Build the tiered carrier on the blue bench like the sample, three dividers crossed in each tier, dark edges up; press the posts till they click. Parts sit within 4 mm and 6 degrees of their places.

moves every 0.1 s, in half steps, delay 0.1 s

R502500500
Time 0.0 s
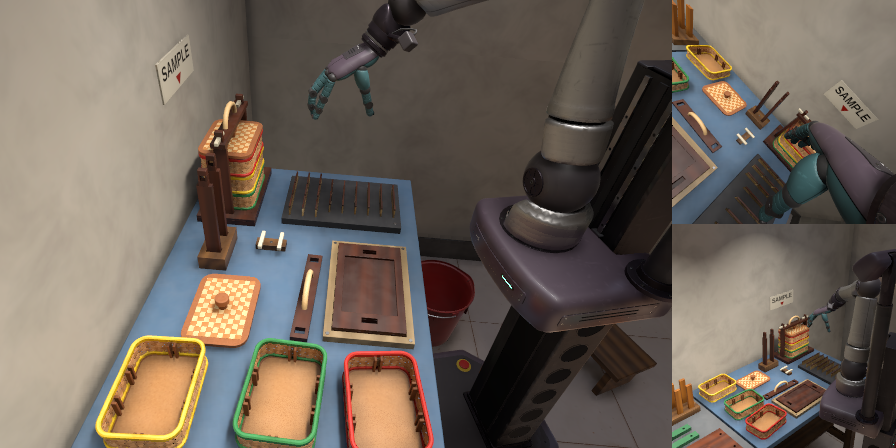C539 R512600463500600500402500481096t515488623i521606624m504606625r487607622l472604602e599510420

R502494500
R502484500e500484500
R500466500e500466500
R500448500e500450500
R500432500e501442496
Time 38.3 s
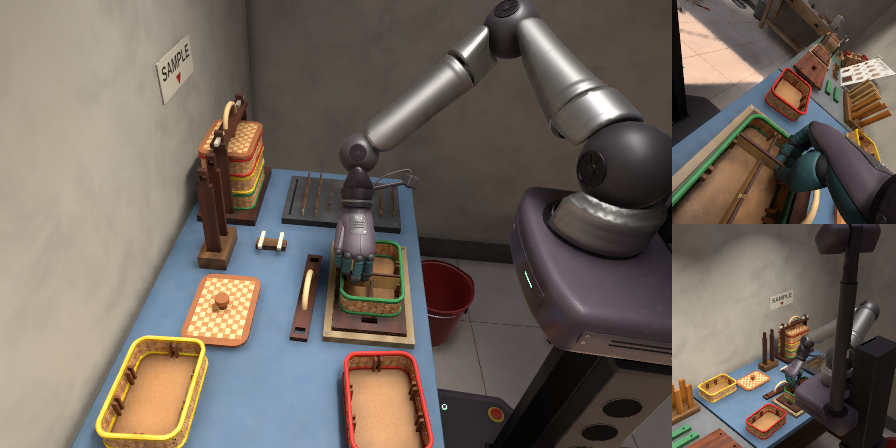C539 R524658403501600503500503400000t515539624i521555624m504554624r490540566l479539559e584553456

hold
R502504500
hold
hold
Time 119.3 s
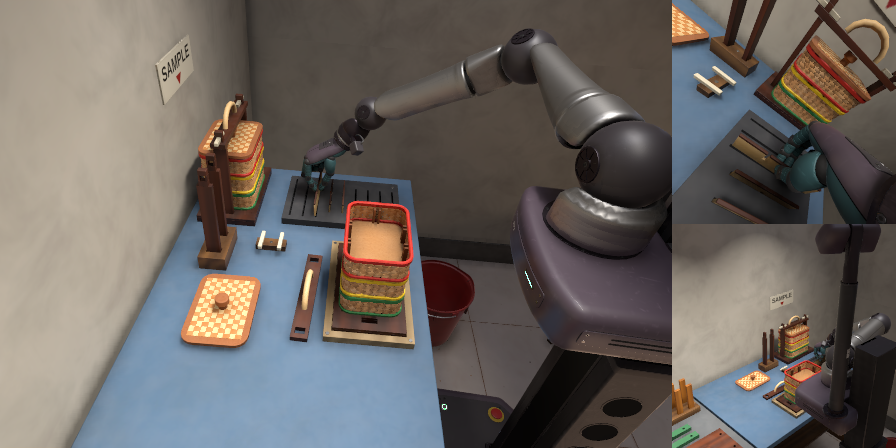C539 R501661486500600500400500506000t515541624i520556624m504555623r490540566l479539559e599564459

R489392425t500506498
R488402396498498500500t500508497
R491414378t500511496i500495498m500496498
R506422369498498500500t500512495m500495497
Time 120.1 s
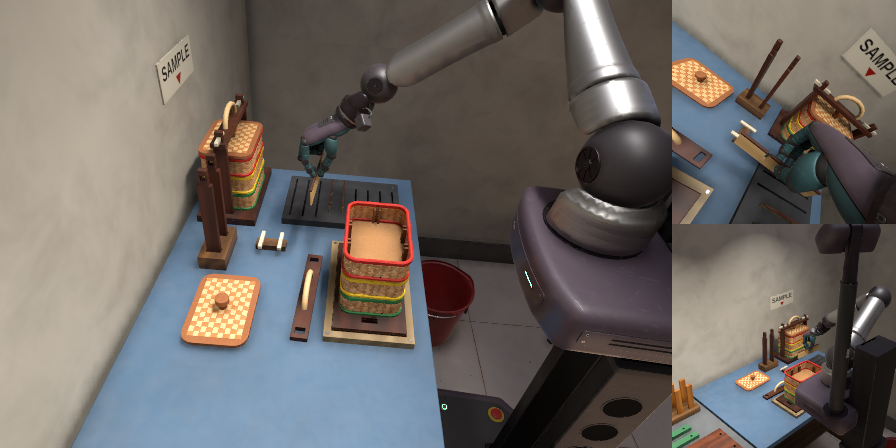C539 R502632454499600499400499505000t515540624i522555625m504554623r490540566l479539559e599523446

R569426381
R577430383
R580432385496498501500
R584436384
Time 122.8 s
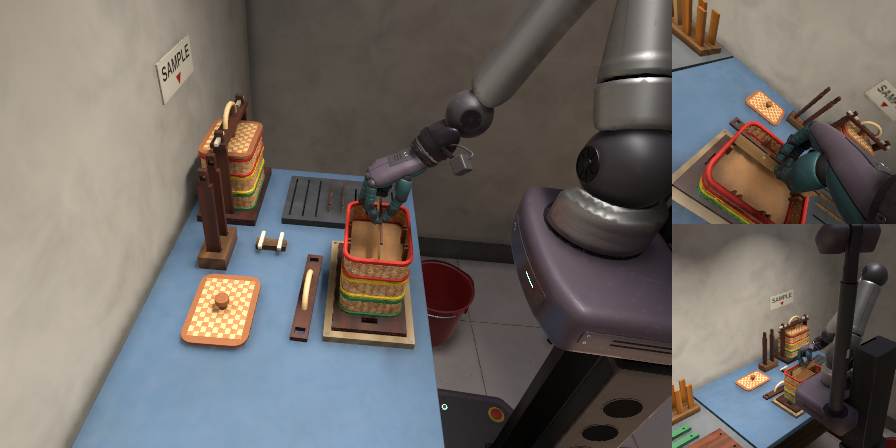C539 R531626409497600498400497498000t515540624i522555625m504554623r490540566l479539559e602498422

R502552500
R502542500
R502526500
hold
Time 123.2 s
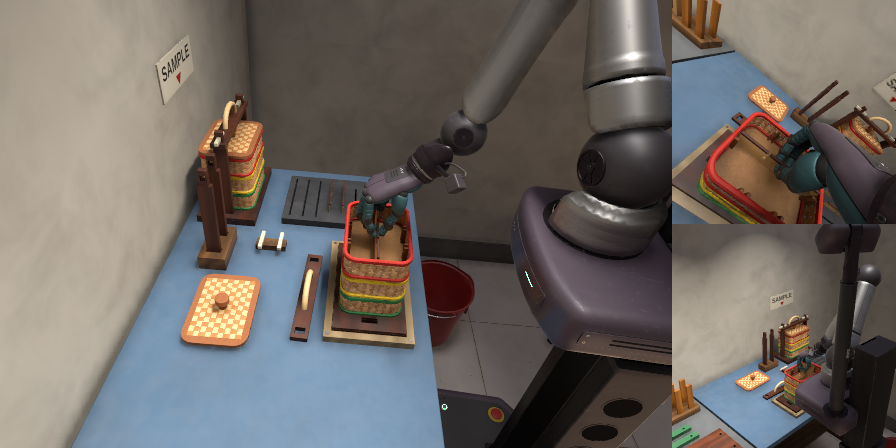C539 R531635410497600498400497498000t515540624i522555625m504554623r490540566l479539559e591504428

hold
hold
hold
Rt500506498i500497499m500498499
Rt500499500i500499500m500499500
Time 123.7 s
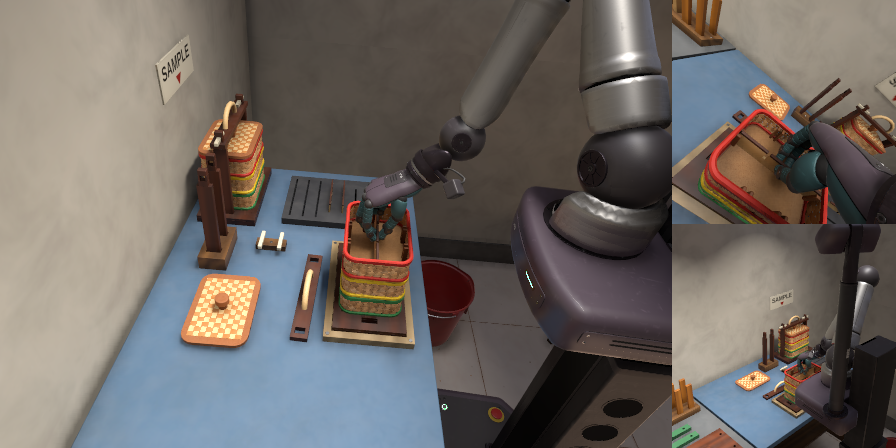C539 R531636410497600498400497498000t515540624i522556625m504554623r490540566l479539559e591505428

Rt500498500i500502500m500502500
Rt500498500i500503500m500503500
hold
Rt500498500
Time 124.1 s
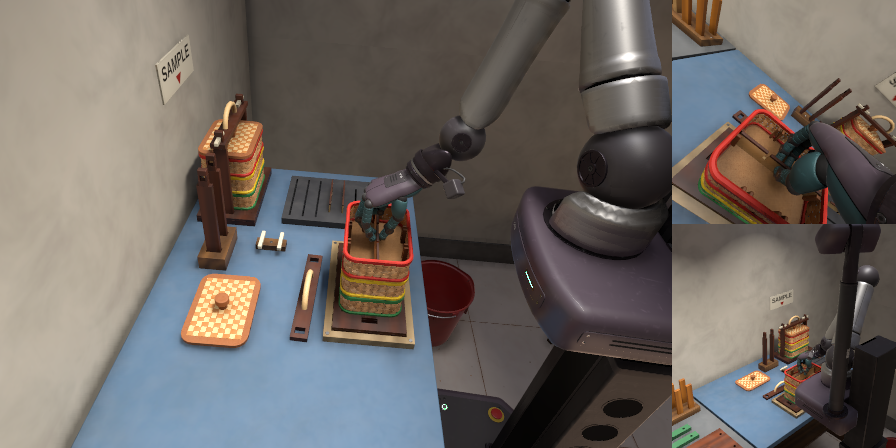C539 R531636410497600498400497498004t515538624i522558625m504557623r490540566l479539559e591505428

R502500500t500497500i501501500m501501501
Rt500496500m502502501
Ri501501500m502502501
Ri501501501m501502501
hold
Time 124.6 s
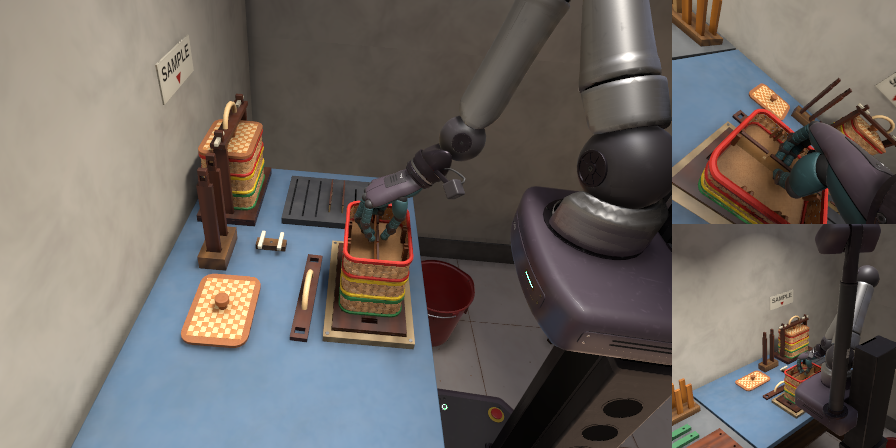C539 R531636410497600498400497498011t515533624i523560625m506560625r490540566l479539559e591505429

hold
R502474498t500500501
R500446500
R498422511
R495416529
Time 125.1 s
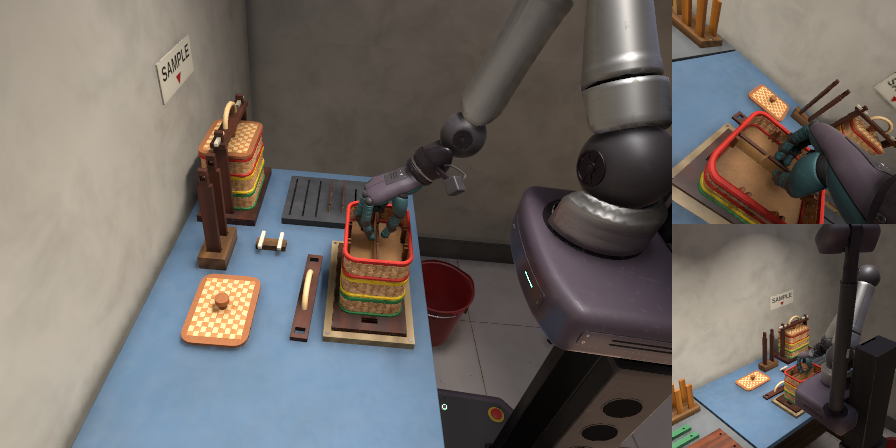C539 R531634410497600498400497498012t515533625i524560626m506560625r490540566l479539559e593502426

R485432566500502498500
R477456601
R469486627500504498500
R465510640502504500500
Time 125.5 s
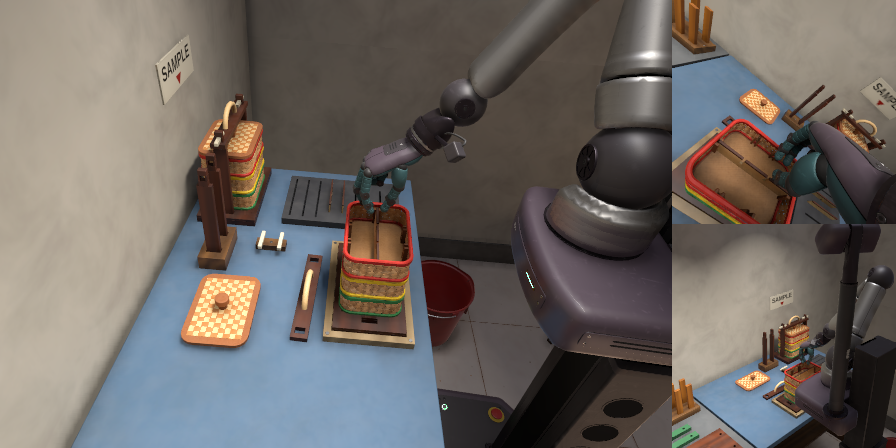C539 R529623417497600498400497499012t515533625i524560626m506560625r490540566l479539559e610501425

R464530644502504500500
R464542642502504500500
R464548642
R465552640502504498500
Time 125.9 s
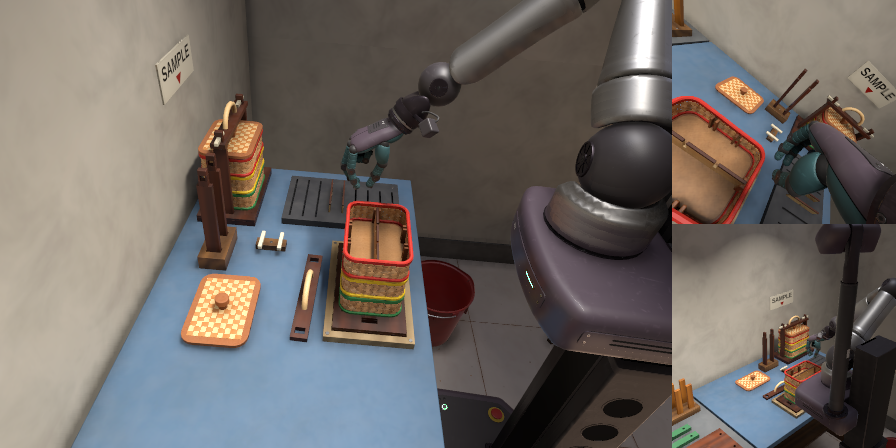C539 R523625439498600499400498501012t515533625i524560626m506560625r490540566l479539559e618516439

R465554638e499616567
R465556636502504498500
R464560634
R466566632502504500500
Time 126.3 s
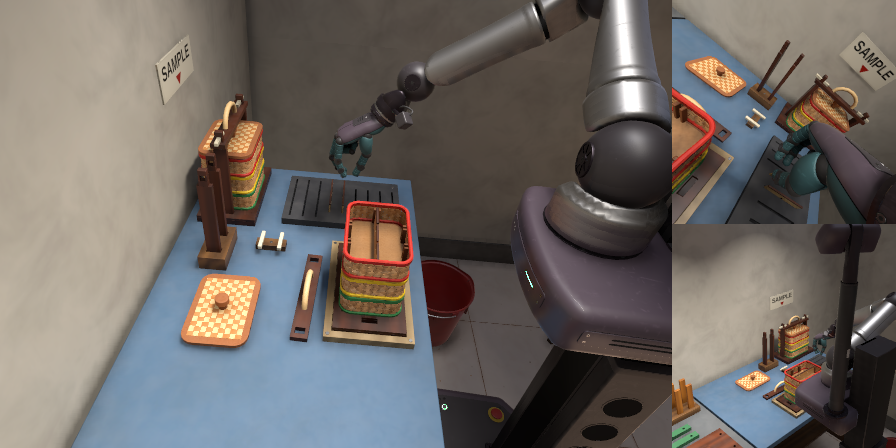C539 R518634462499600499400499502012t515533625i524560626m506560625r490540566l479539559e618534450

R469578625502504500500
R471588615502504500500
R478598593502504498500
R483602568
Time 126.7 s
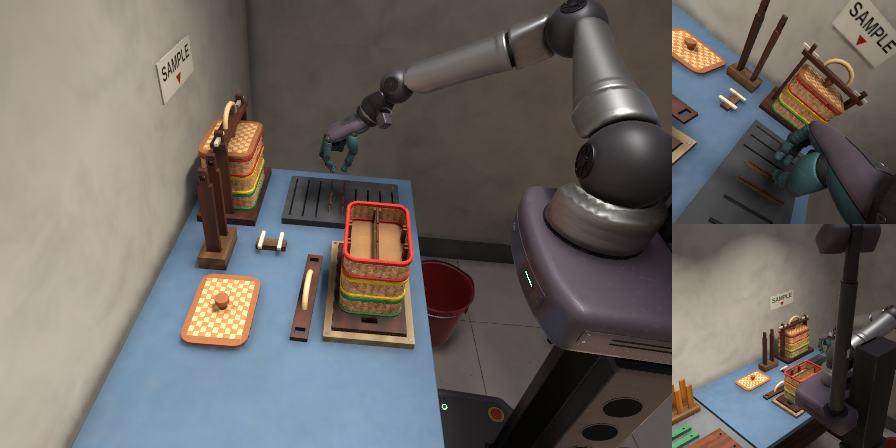C539 R512647484499600499400499504012t515533625i524560626m506560625r490540566l479539559e611557458

R491596540e471586509
R495582519e483574505
R499562506
R500546502
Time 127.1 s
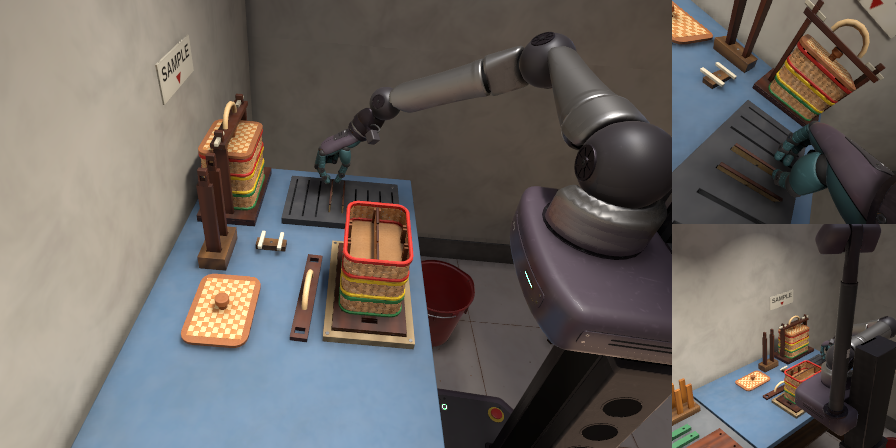C539 R510662492500600499400500505012t515533625i524560626m506560625r490540566l479539559e607570459

R502528498
R502514498
hold
hold
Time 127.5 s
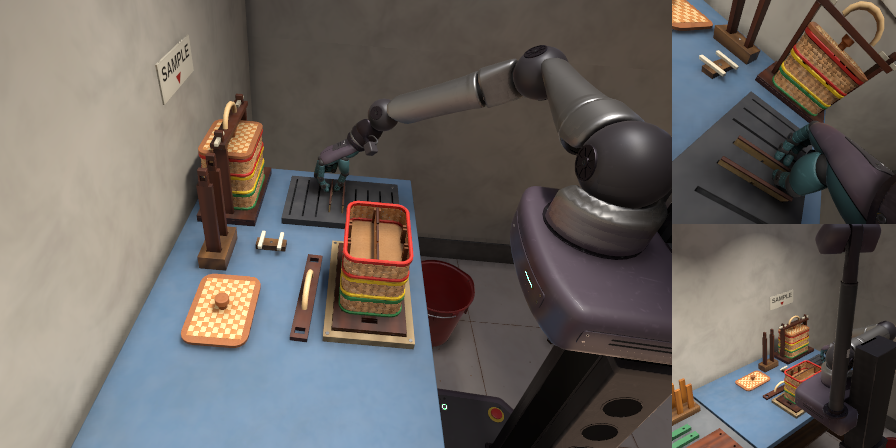C539 R510667492500600499400500505012t515533625i524560626m506560625r490540566l479539559e607572459

hold
Rt500507499i499498500m499497500
Ri498496499m499496499
Rt501507499i498495499m499495499
Rt501505499i498495498m499495498
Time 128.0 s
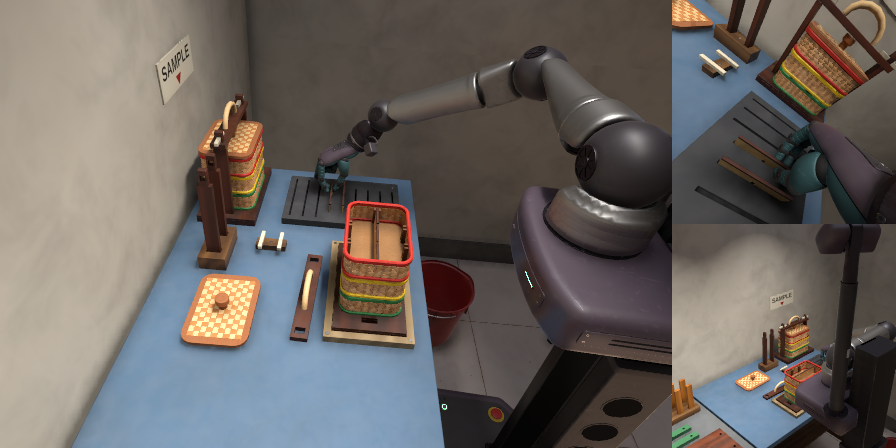C539 R510667492500600499400500506004t515538624i523558626m505557625r490540566l479539559e607572459

Rt501508498i499495498m499495497
Rt501510497i499495498m500495497
Rm500495497
Rt501511496
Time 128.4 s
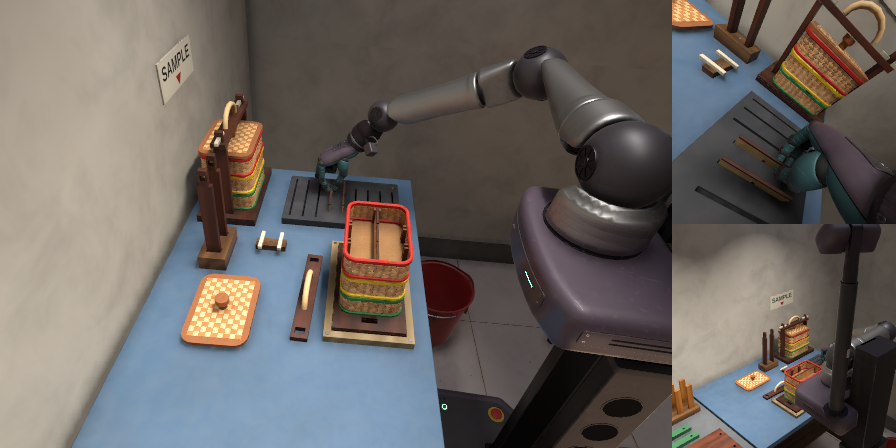C539 R510667492500600499400500505000t515540624i521555624m504555624r490540566l479539559e607572459

hold
Rt501511496m501495498
hold
hold
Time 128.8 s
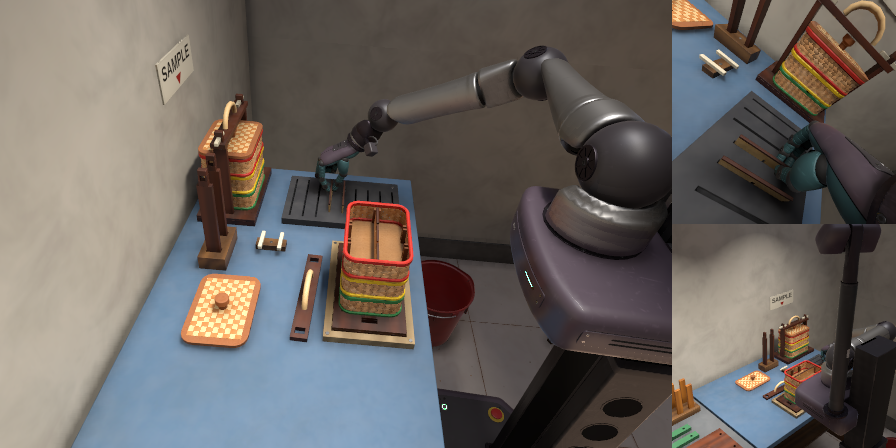C539 R510667492500600499400500505000t515541624i521555624m504555624r490540566l479539559e607572459

R500476498
R502454498
R501422496500492500500
R504404489500482500500
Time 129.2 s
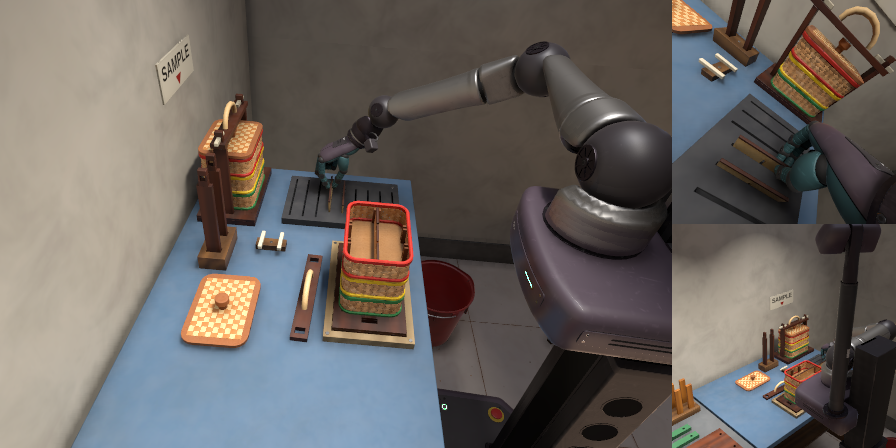C539 R510663492500600499400500505000t515541624i521555625m504555624r490540566l479539559e607570459

R506390475500468500500
R509386456498458500500
R511388435498450500500e530466495
R515396420498448500500
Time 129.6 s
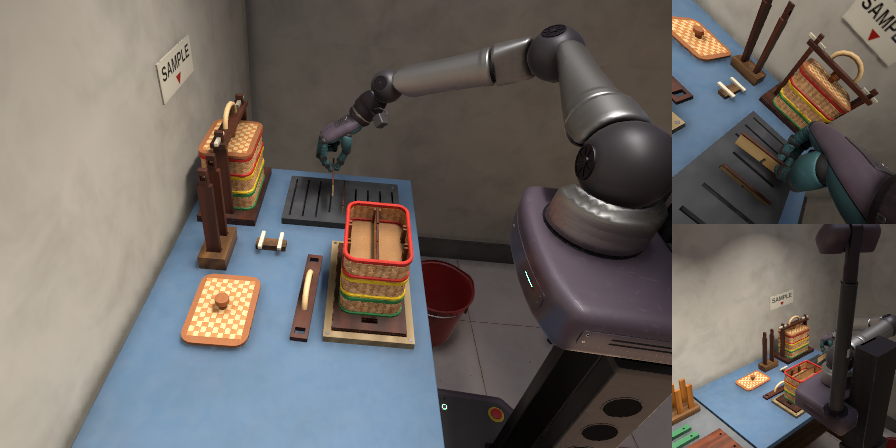C539 R511647488500600499401500489000t515541624i521556625m504555624r490540566l479539559e610563459

R517404408498448500500
R518412402498448500500
R518420393498448498500
R519426389498446498500e517470491
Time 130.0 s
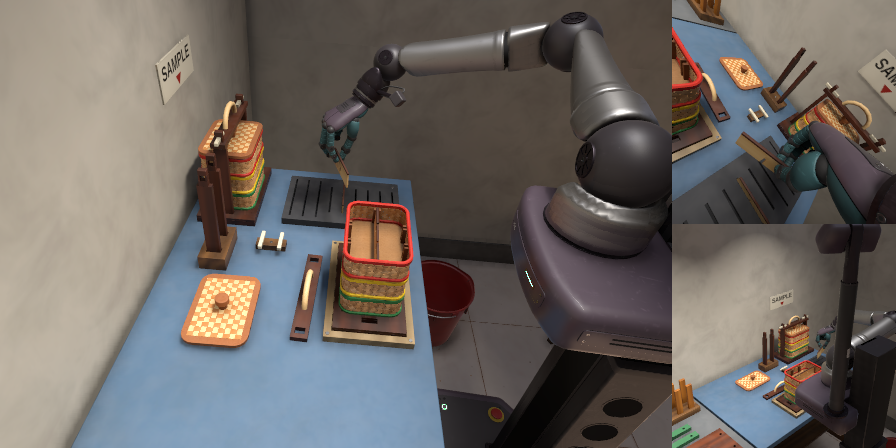C539 R513632474500600499408500461000t515541624i521556625m504555624r490540566l479539559e615557458

R521432387498446498500e511472492
R521436385498448498500e507480495
R520438383498448498500e503474493
R520442381498448498500e497476494
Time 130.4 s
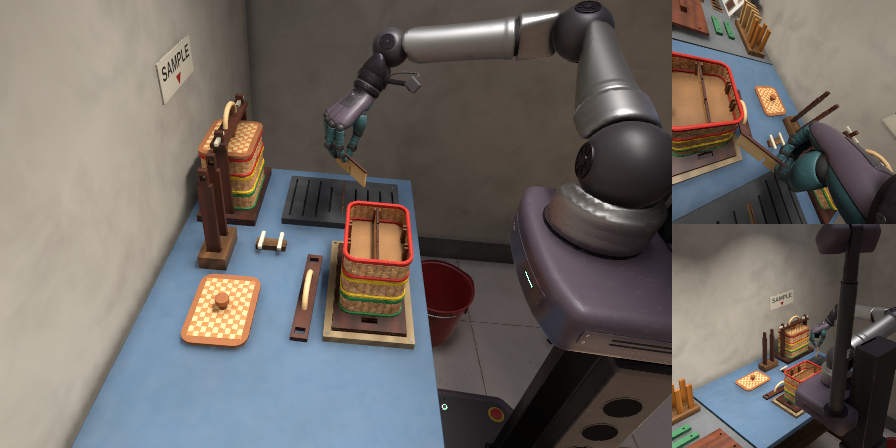C539 R516620454502600499425500434000t515541624i521556625m504555624r490540566l479539559e617551456

R522446379498448498500e491476495
R521450377498448498500e485480496
R521454375498448498500e479480497
R523458372498446498500e473482499
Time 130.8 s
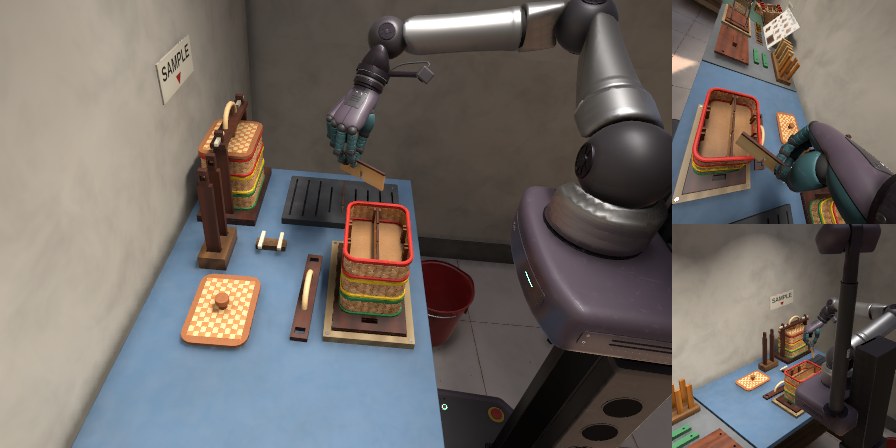C539 R519612435503600499447500415000t515541624i521556625m504555624r490540566l479539559e616547455

R522468370498446498500e465484500
R523478372500448498500e460490501
R521502377500448498500e454502506
R521526387500450498500e443516508
